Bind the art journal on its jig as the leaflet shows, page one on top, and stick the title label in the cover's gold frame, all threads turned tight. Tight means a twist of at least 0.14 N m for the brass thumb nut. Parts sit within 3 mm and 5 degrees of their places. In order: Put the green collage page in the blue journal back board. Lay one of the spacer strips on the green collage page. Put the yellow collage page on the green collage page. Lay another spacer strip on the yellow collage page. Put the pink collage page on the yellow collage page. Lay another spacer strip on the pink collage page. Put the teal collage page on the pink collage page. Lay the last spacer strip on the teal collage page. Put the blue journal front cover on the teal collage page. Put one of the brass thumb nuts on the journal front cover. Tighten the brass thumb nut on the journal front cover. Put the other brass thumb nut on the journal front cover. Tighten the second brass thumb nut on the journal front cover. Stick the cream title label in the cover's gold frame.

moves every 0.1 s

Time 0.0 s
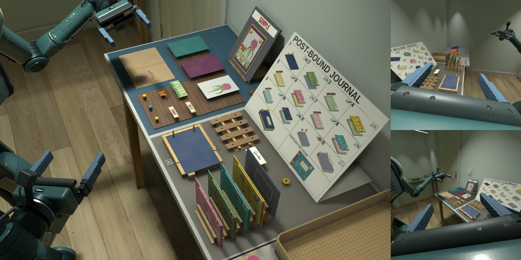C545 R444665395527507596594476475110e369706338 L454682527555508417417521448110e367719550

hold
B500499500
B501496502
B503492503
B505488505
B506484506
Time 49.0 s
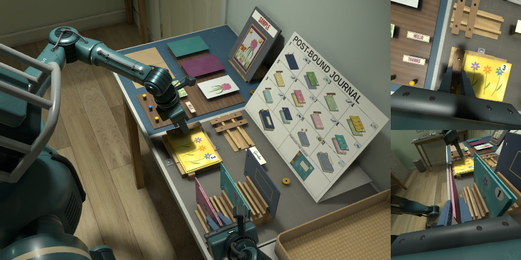C545 R515733404467547582592496540018e488733304 L494741489532594512540499408019e409683515

hold
L500501499
L499502499
L499504499
L500505500
L500507500
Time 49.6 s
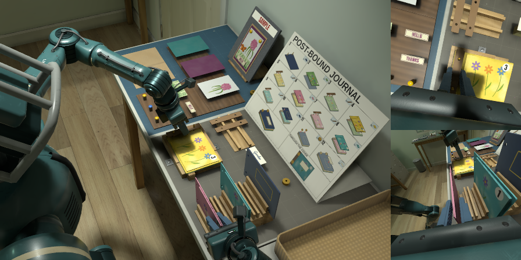C545 R515733404467547582592496540018e488733304 L493743489532594512540499408019e409684515

L500507500
hold
hold
R500500500499500500482 L500501500499500500510
L500501500500500500506
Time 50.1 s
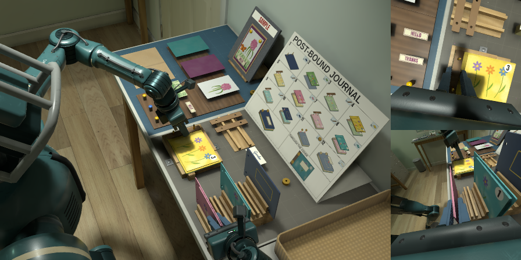C545 R515733404467547581592496540007e489733304 L493744489532594512540498408026e409684515

R500500500 L500501499500500500500
hold
hold
hold
R500487500e503499504 L500490500
R499473502 L500478499499500499500
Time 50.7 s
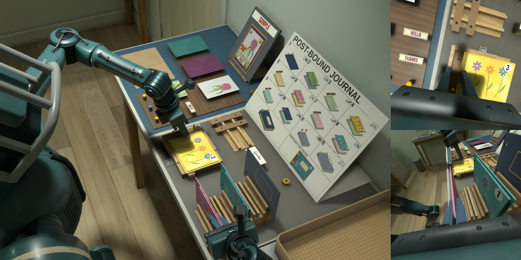C545 R515731404467548581592497540004e489733305 L493743489531594512540498408025e409684515

R496461509 L501467494495498495500
R493457516 L502466488490496492500
R493454522500500503500 L502470483485494488500
R495455525499501507500 L502477479482493485500
R501464528497503516500 L502481478482492484500
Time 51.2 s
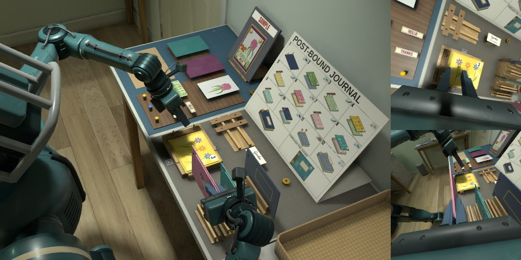C545 R512711412465547581592499539004e499725315 L494728483544590499544477413025e401682517

R508473529496506524500 L503480478481492483500
R513483527495507528500 L503481479481493484500
R514488526495507529500 L502480479481493484500
R515491525495507529500 L502479480481492483500e480502500
R515491525495507529500 L502479481482492483500
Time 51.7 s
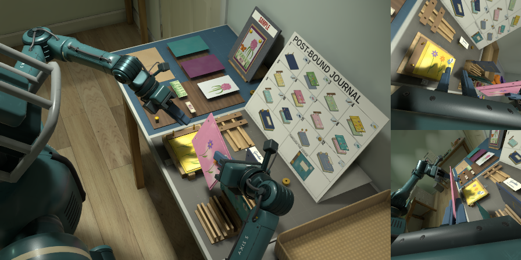C545 R518699428454534582583549526004e505721331 L495716470573565479541433438025e389685517

R516490525495507529500 L502478480482492483500
R516491525495507529500 L503479480481493484500
R516491524495507529500 L505477480481493484500
R516491525495507529500e500497524 L507475479481492484500
R516491525495507529500e500496523 L512473476482492484500
